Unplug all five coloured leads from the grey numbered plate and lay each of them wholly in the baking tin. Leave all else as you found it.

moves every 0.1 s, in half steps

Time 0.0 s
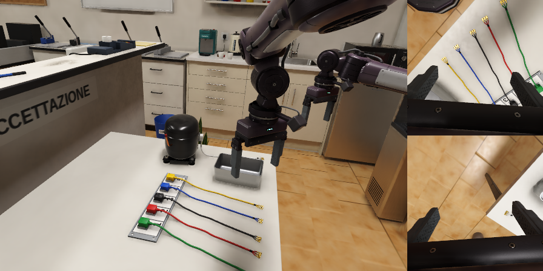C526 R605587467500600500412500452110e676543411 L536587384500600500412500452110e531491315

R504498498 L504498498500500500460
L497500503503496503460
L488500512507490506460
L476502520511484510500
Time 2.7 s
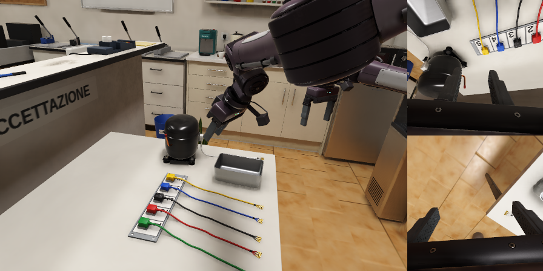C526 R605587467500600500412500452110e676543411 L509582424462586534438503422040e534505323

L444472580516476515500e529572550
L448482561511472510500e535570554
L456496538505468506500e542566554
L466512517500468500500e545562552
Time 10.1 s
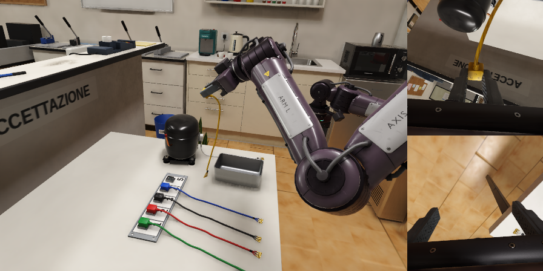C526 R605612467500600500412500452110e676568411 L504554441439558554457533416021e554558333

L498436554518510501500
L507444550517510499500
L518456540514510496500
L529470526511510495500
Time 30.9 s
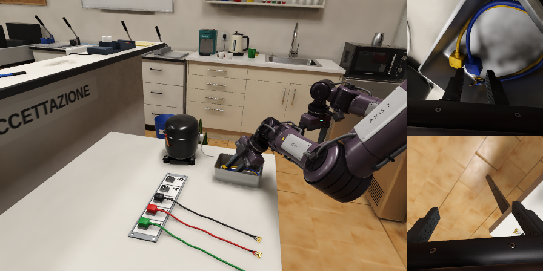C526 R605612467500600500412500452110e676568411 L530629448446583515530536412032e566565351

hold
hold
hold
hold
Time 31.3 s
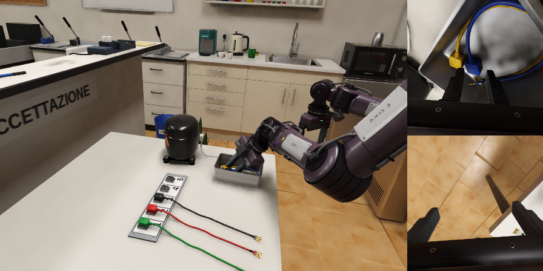C526 R605612467500600500412500452110e676568411 L530629448446583515530536412032e566565351

hold
L501482497500502500500
L498464496498504501500
L491448491494508501500
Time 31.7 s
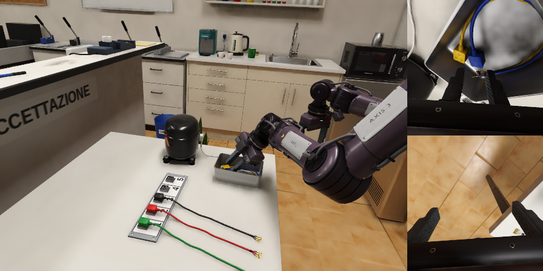C526 R605612467500600500412500452110e676568411 L530624447447583515528535410032e565564350

L482440484489514500500
L463452471487518499500
L444472459487520499508
L429490451487520499500
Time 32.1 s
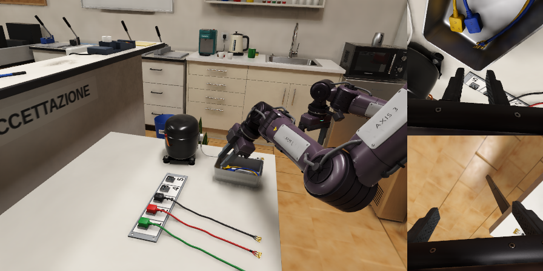C526 R605612467500600500412500452110e676568411 L519616440449585515515525404032e563564344

L422504443487520499500
L418508440487518499500
L418508440487518499500e492494482
L419508442486518502500e485490487
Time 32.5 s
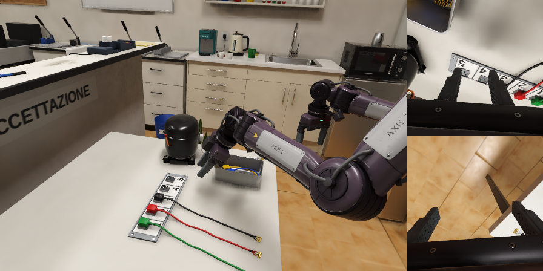C526 R605612467500600500412500452110e676568411 L503618429452587513503516401040e564565337

L418506440486518502500e485490491
L420508440487520499500e482490495
L422508443487520499500e475486498
L427512450489516500500e471482504
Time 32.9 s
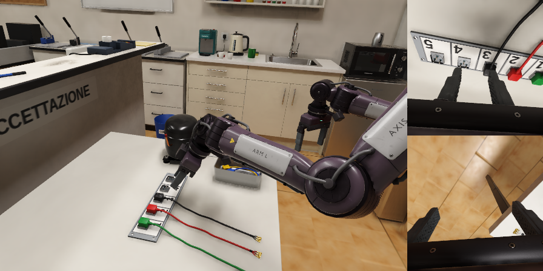C526 R605612467500600500412500452110e676568411 L482621414453588511486505401040e560562335

L438518460491512500500
L456528476494510501500
L472536491496506500500
L483532497
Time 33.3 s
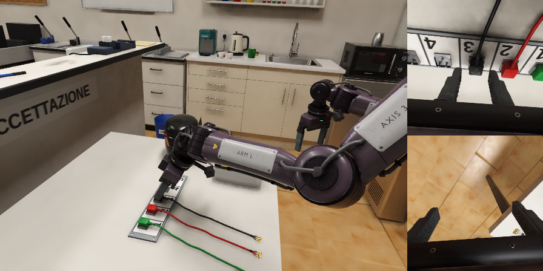C526 R605612467500600500412500452110e676568411 L473628410455589510480500402040e555559337

L491522500498502501500
L498510501
L502500499
hold
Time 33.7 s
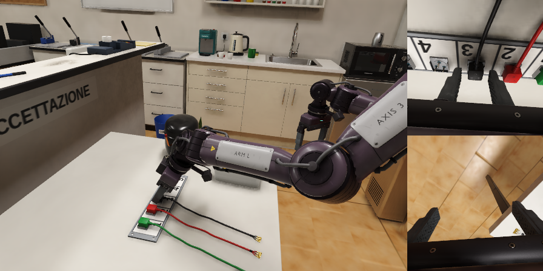C526 R605612467500600500412500452110e676568411 L472630410454589509479500402040e554558339

hold
hold
L503496501500500500460
hold
L504496498
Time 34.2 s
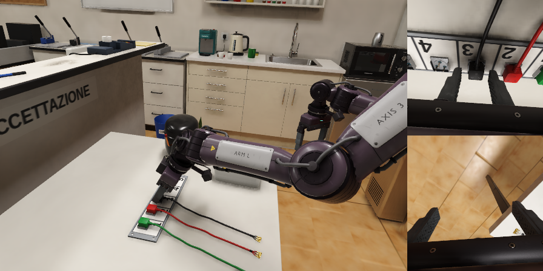C526 R605612467500600500412500452110e676568411 L472630410454589509479500402040e554558339

hold
hold
hold
hold
L502486499
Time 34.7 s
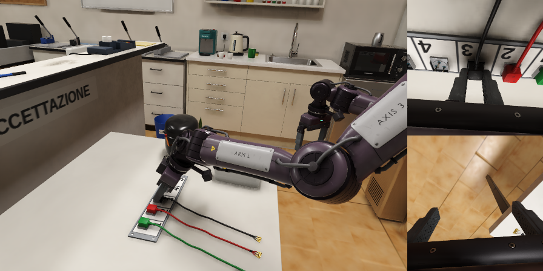C526 R605612467500600500412500452110e676568411 L472630410455589509479500402021e554558339

L502472499
L502458499
L504440500502498504500
L512416497505498511500
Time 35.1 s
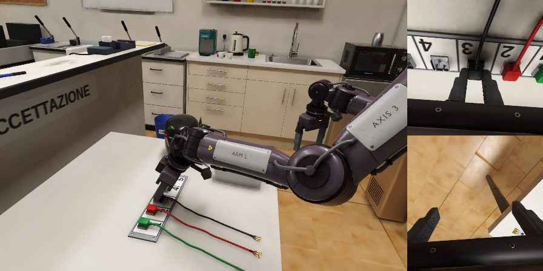C526 R604612468501600500412500452110e676568411 L472630410457590509479499402021e555559338

L522402495505500515500
L537430485501500513500
L535430486502500514500
L542424486502500514500
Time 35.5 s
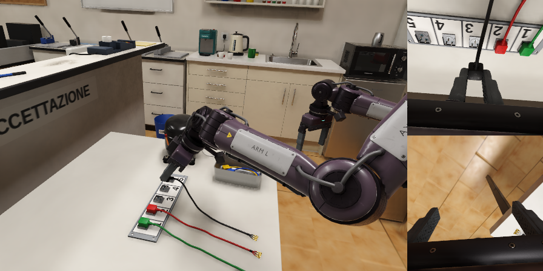C526 R605612467500600500412500452110e676568411 L479609408446583511479500402021e558560327

L548414485503500516500
L551406486504502518500
L549404491506502517500
L541408499507502516500
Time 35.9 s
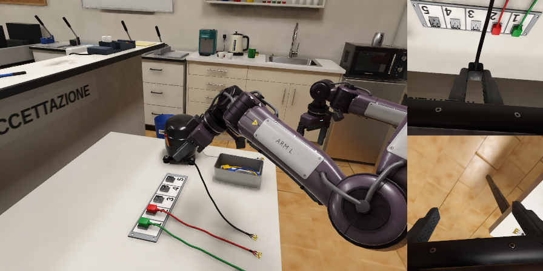C526 R605612467500600500412500452110e676568411 L488589406436575515478501402021e562560317

L531414506507504515500
L525424511509506511500
L522434514513508509500
L519442518512508508500
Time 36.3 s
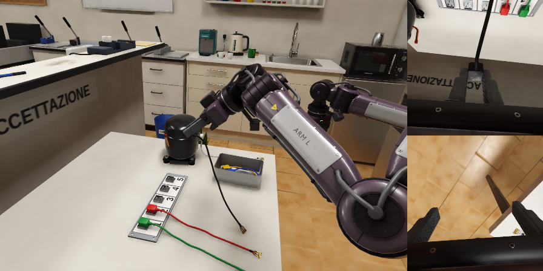C526 R605612467500600500412500452110e676568412 L494572408430568523473506404021e563559314

L517444523514508507500e499506513
L517450532515510504500e501510522
L514454542516512502500
L513452558518512501500
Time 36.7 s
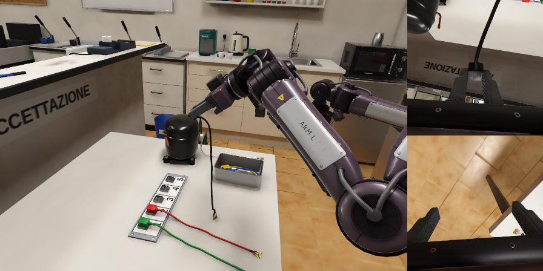C526 R605612467500600500412500452110e676568411 L497562415430562536466516407021e564562319

L514446570520512500500
L515444581522514499500
L520442588523516498500
L527442589524516496500
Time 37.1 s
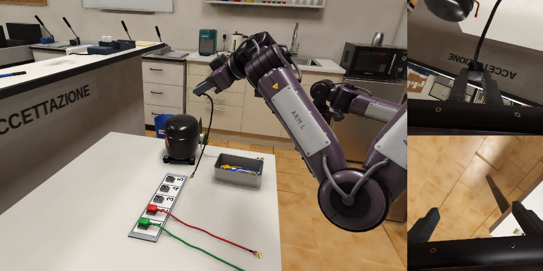C526 R605612467500600500412500452110e676568411 L499551430435557550458528414021e565565334

L533448584522516495500
L542458569519514494500e509500564
L545468552516512491500e517502552
L544480535511510491500e525504541
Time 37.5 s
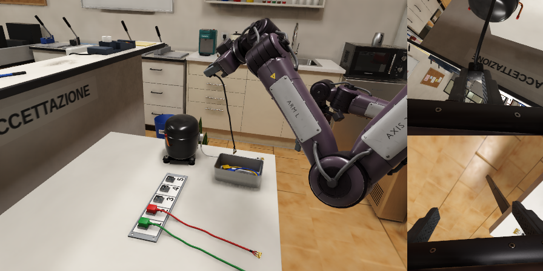C526 R605612467500600500412500452110e676568411 L508541449445551566451545425021e568566349

L540490521507508492500e527506532
L533498514505506496500
L522500510503504497500
hold
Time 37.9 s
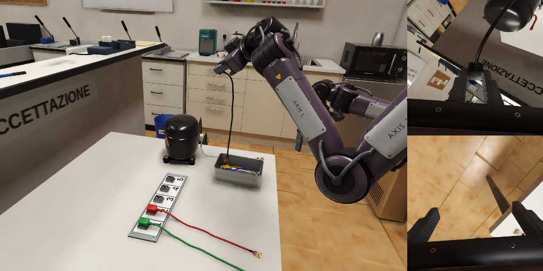C526 R605612467500600500412500452110e676568411 L514540453450550571449549429021e573567353

L504498500
L504498498
hold
hold
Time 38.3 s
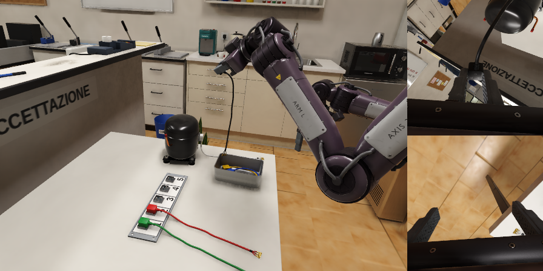C526 R605612467500600500412500452110e676568411 L514540453451550571450550430021e573567353

hold
hold
hold
hold
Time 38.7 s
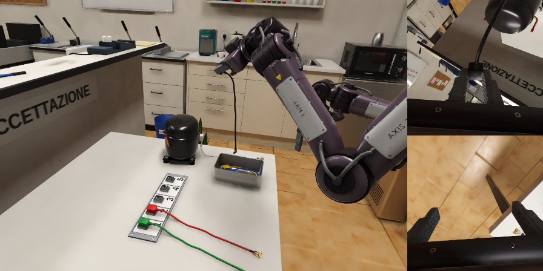C526 R605612467500600500412500452110e676568411 L514540453451550571450550430021e573567353

hold
hold
hold
hold
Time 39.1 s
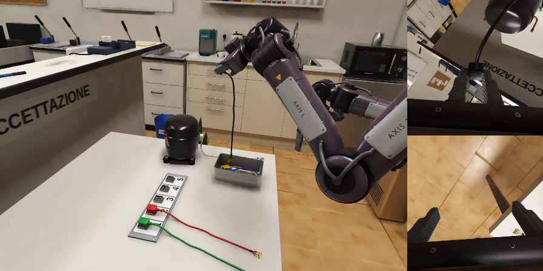C526 R605612467500600500412500452110e676568411 L514540453451550571450550430021e573567353

hold
hold
hold
hold
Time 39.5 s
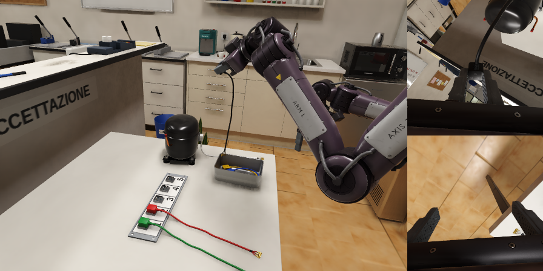C526 R605612467500600500412500452110e676568411 L514540453451550571450550430021e573567353

hold
hold
hold
hold
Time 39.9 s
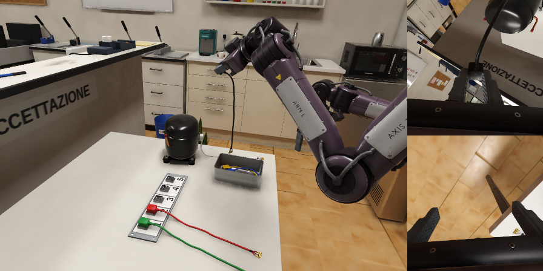C526 R605612467500600500412500452110e676568411 L514540453451550571450550430021e573567353

hold
hold
hold
hold
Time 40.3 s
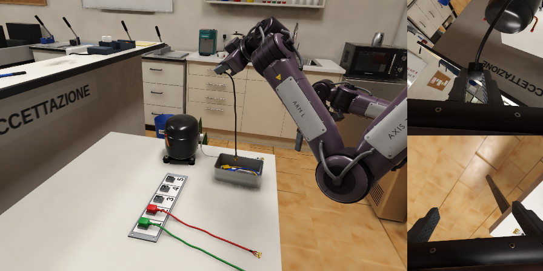C526 R605612467500600500412500452110e676568411 L514540453451550571450550430021e573567353

hold
hold
hold
hold
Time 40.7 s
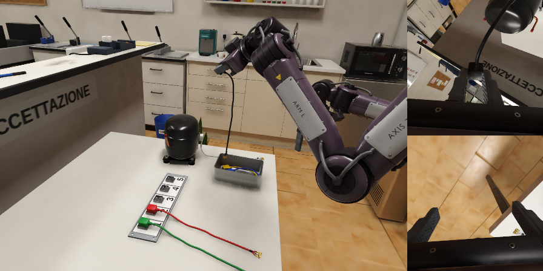C526 R605612467500600500412500452110e676568411 L514540453451550571450550430021e573567353

hold
hold
hold
hold
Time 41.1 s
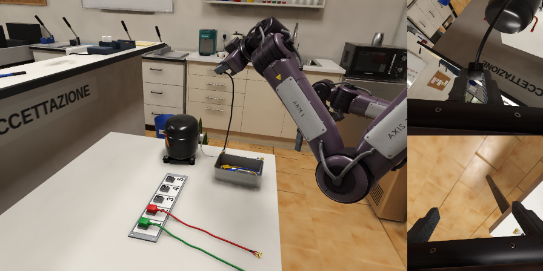C526 R605612467500600500412500452110e676568411 L514540453451550571450550430021e573567353

hold
hold
hold
hold
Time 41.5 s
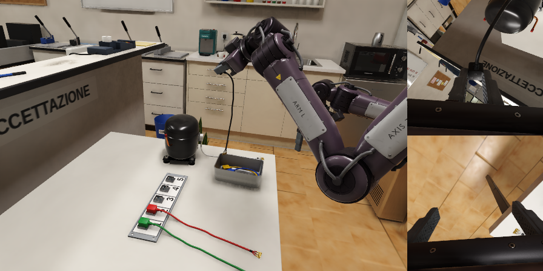C526 R605612467500600500412500452110e676568411 L514540453451550571450550430021e573567353

hold
hold
hold
hold
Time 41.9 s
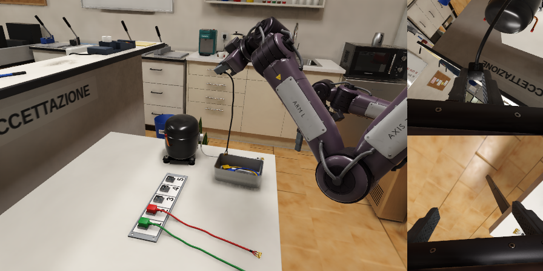C526 R605612467500600500412500452110e676568411 L514540453451550571450550430021e573567353

hold
hold
hold
hold
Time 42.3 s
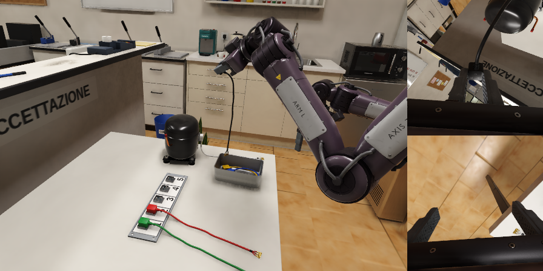C526 R605612467500600500412500452110e676568411 L514540453451550571450550430021e573567353

hold
hold
hold
hold
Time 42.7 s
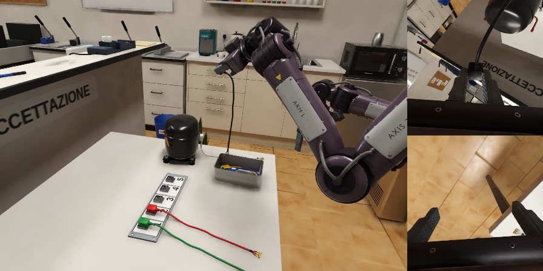C526 R605612467500600500412500452110e676568411 L514540453451550571450550430021e573567353

hold
hold
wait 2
L498508495
L491520491496500500500
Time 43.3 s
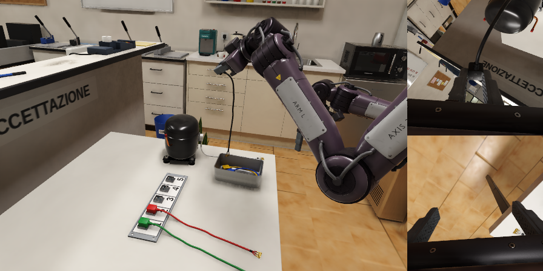C526 R605612467500600500412500452110e676568411 L514541453451550571450550430021e573567352

L485532487493500499500
L482542484492500497500
L486550484490500498500
L494554483490498498500
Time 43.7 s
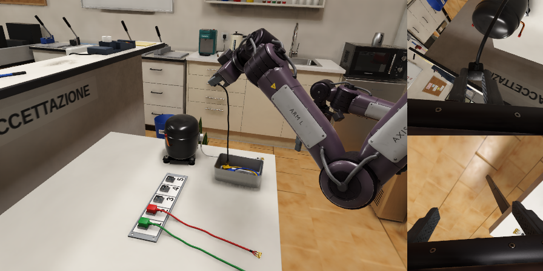C526 R605612467500600500412500452110e676568411 L510550450452555568450546427021e573568349

L506560484490498498500
L516566486492498497500
L519570489491494495500
L520574491490492493500e478492457
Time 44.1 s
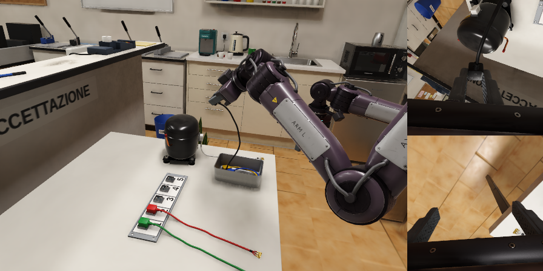C526 R605612467500600500412500452110e676568411 L512565447451561562454542422021e572569339

L520578495490490492500
L520580500489490490500
L521580502487488491500
L520578504487484491500
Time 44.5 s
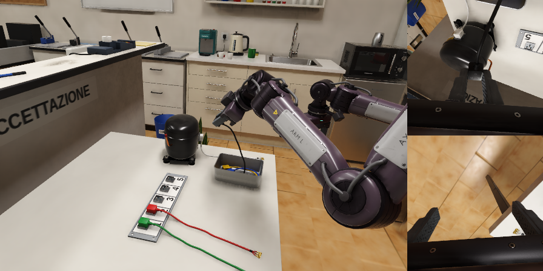C526 R605612467500600500412500452110e676568411 L516584447452570552463538415021e568567335

L517574508487480491500
L513570509488480492500
L513564509490476492500
L515560509492474493500
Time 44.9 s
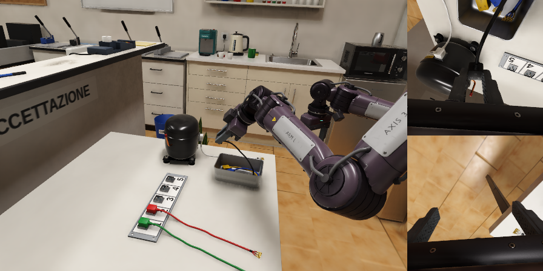C526 R605612467500600500412500452110e676568411 L518600449449578537481532407021e564565340

L517554508498472495500
L514550507502470495500
L515548504502470495500
L516546502502472495500
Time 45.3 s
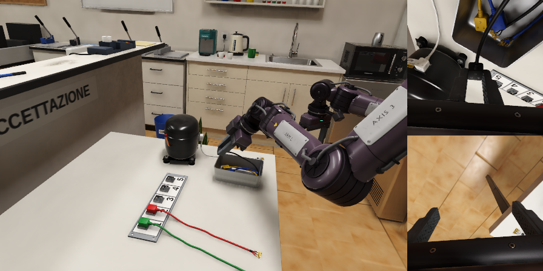C526 R605612467500600500412500452110e676568411 L521612451446580525504532405021e563564348

L514544498504476494500
L515542493506478493500e511502519
L514540492506480495500e511502515
L513536490505482496500
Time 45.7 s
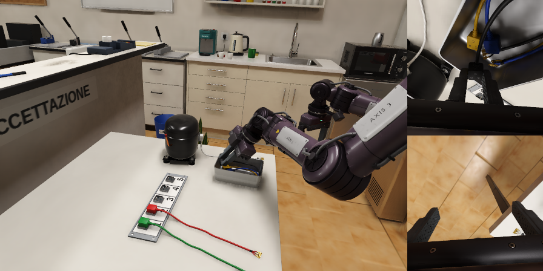C526 R605612467500600500412500452110e676568411 L523622450446582518522535409021e566564352

L514530492503486497500
L511522495503490497511
L505510498502494499500
hold
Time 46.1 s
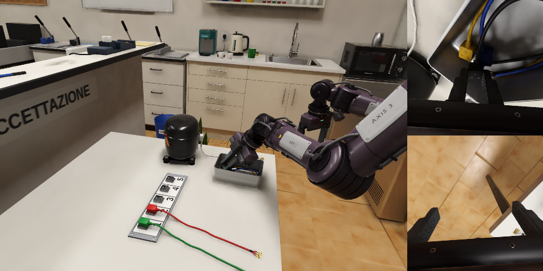C526 R605612467500600500412500452110e676568411 L525627449446583516530536412021e568565353

hold
hold
hold
hold
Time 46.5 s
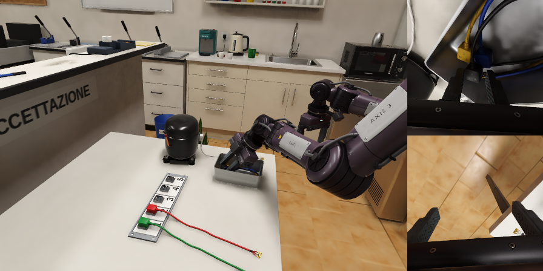C526 R605612467500600500412500452110e676568411 L525628449446583515530536412032e568565353

hold
hold
hold
hold
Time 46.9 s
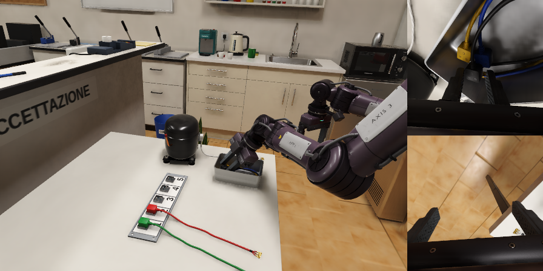C526 R605612467500600500412500452110e676568411 L525628449446583515530536412032e568565353

hold
L500498500
hold
hold
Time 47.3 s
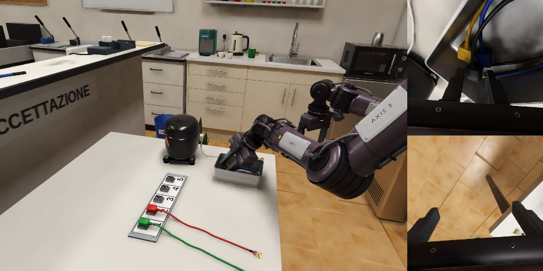C526 R605612467500600500412500452110e676568411 L525628449446583515530536412032e568565354

hold
L501480497500502500500
L499462494497504499500
L488448483491510500500
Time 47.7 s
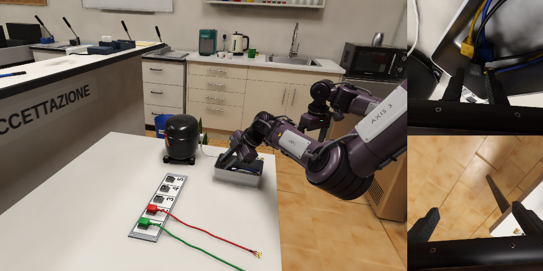C526 R605612467500600500412500452110e676568411 L525625449447583516529536411032e567565352

L474446472487518501500
L455462454487520499500
L442484439487520499508
L432496428487518499500
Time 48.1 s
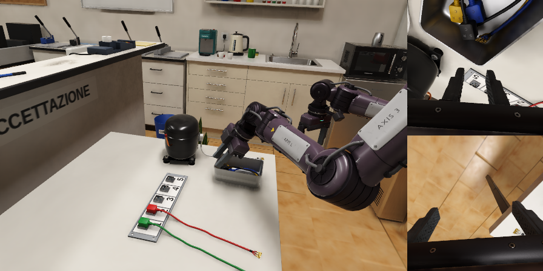C526 R605612467500600500412500452110e676568411 L517616441449585515518527405032e566565343

L428504423487518499500
L426508424487518501500
L426508424487518501500
L426506424487518499500e496498476
